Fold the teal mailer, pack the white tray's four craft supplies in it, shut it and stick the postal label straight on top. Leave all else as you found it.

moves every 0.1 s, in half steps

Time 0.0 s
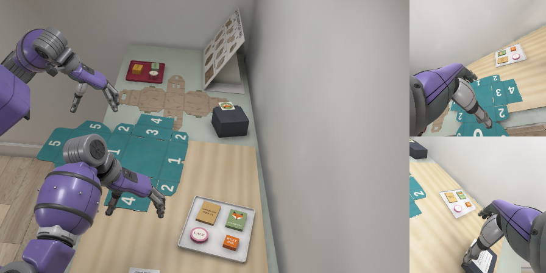C536 R480698443500600500597500523096t515488623i521606624m504606625r487607622e441681370 L441682526500600500403500477096t515512623i521394624m504394625r487393622e375677566

hold
R500496500 L500496500
R500484500e503494503 L498484499e517502499
R498468499e503484505 L498468499e526496496
R498454499e502472507 L500456500e527486494
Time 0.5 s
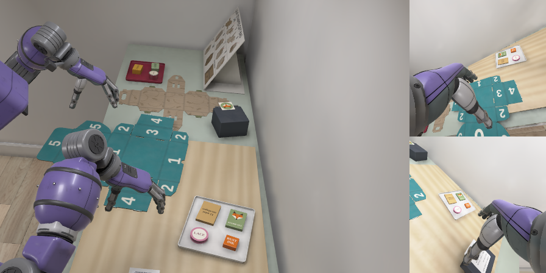C536 R480693443500600500597500523096t515488623i521606624m504606625r487607622e441680371 L441678526500600500403500477096t515512623i521394624m504394625r487393622e378677566

R498446499500500500500e500462508 L500446500501500498500e526474489
R500440500501500498500e498454508 L498440499e522466490
R500446500e496456505 L498446499e516464490
R500452500e496458505 L500452500e513466492
R500454500e497458503 L500456500e511466493
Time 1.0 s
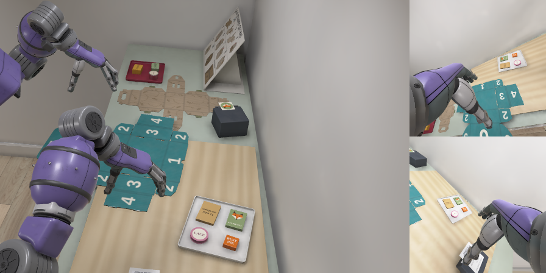C536 R480679443501600500597499523096t515488623i521606624m504606625r487607622e440669373 L440664526501600500403501477096t515512623i521394624m504394625r487393622e382669563

R500454500e495456503 L500454500e509464492
R500454500e495456503 L500454500e507462492
R499454502e495456503 L500454500e505460491
R500454500e493456502 L500454500e502458494
R502462501e492458500 L502462501e497460495
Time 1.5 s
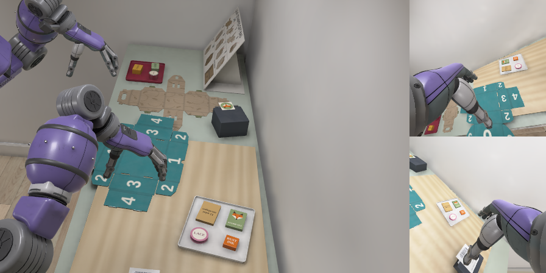C536 R480668443501600500597499523096t515488623i521606624m504606625r487607622e439658374 L440653526501600500403501477096t515512623i521394624m504394625r487393622e384659561

R502474501e492466498 L502472501e494466498
R502492501499500502500e496480499 L504490501499500502500e494480500
R502500501e498492499 L504500501499500502500
Re502504501
hold
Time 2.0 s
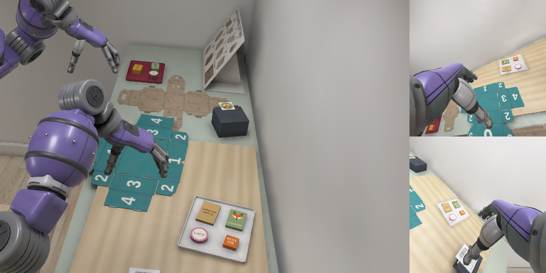C536 R480666443500600500597500523096t515488623i521606624m504606625r487607622e438653374 L441650526500600500403500477096t515512623i521394624m504394625r487393622e383655561

hold
hold
hold
B500502499
B500505499
B500509498
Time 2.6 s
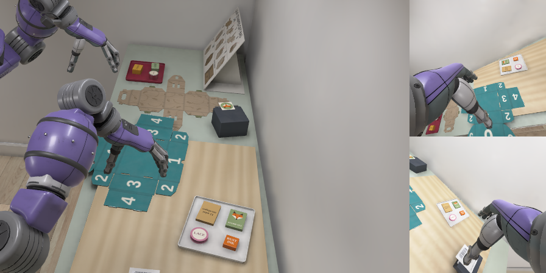C536 R480666443500600500597500523096t515488623i521606624m504606625r487607622e438653374 L441650526500600500403500477096t515512623i521394624m504394625r487393622e383655562

B500511497
B501513496
B501516496
B501518496
L499500502 B501520495
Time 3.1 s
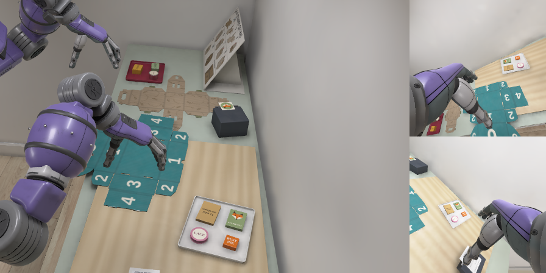C536 R478666450500600500598500522096t515488623i521606624m504606625r487607622e435653380 L441650533500600500402500478096t515512623i521394624m504394625r487393622e383654569

B501523494
B501525493
B501527493
B501529492
B501531492
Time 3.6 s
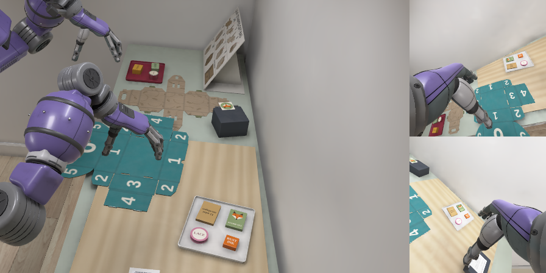C536 R476665460500600500598500519096t515488623i521606624m504606625r487607622e431653391 L440650544500600500402500481096t515512623i521394624m504394625r487393622e384654580

B501533491
B501535491
B501536491
B502538490
B502539490
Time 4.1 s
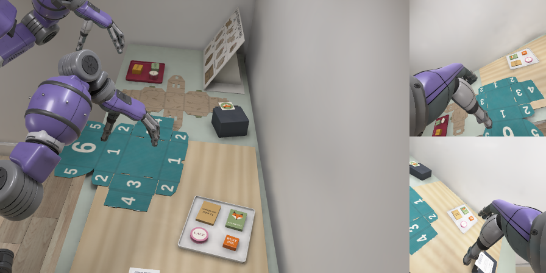C536 R473665473500600500599500516096t515488623i521606624m504606625r487607622e426653405 L440650559500600500401500484096t515512623i521394624m504394625r487393622e385654597

B502540489
B502540489
B502541489
B501542490
B501542489
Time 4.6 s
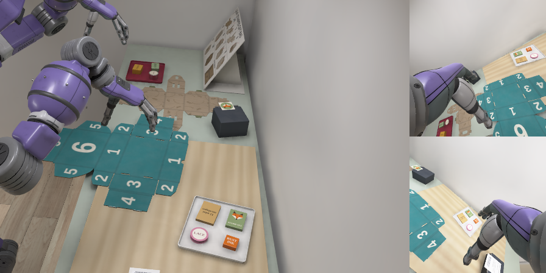C536 R470665489500600500599500512096t515488623i521606624m504606625r487607622e421653423 L440650576500600500401500488096t515512623i521394624m504394625r487393622e387654616

B502542489
B502542489
B502543489
B502543489
B502542489
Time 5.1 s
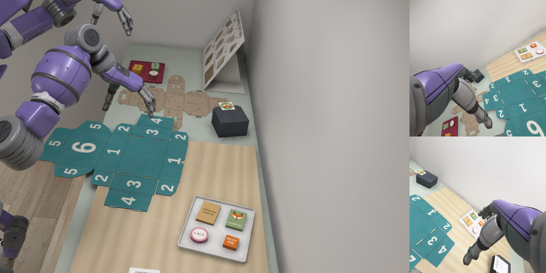C536 R468665504500600500600500508096t515488623i521606624m504606625r487607622e416653441 L442650591500600500400500492096t515512623i521394624m504394625r487393622e390654635

B502541489
B501541489
B501540489
B502538490
B502537490
